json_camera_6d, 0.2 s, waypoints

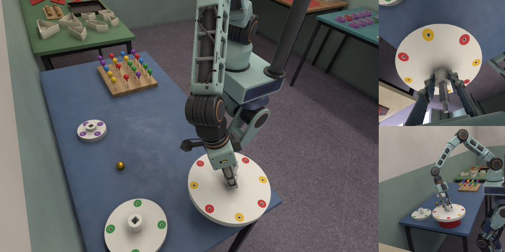R 120 148 676, 31 65 69, -13 -70 71, 37. Base. Camera 701, 7 -71 -70
{"arm": {"position": [0.120, 0.148, 0.676], "rotation": [-0.942, 0.309, 0.132, -0.129, -0.695, 0.707], "gripper": 0.037}, "base": [0.000, 0.000, 0.000]}

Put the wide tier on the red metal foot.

{"arm": {"position": [0.118, 0.168, 0.695], "rotation": [-0.942, 0.308, 0.132, -0.128, -0.695, 0.708], "gripper": 0.028}, "base": [0.000, 0.000, 0.000]}
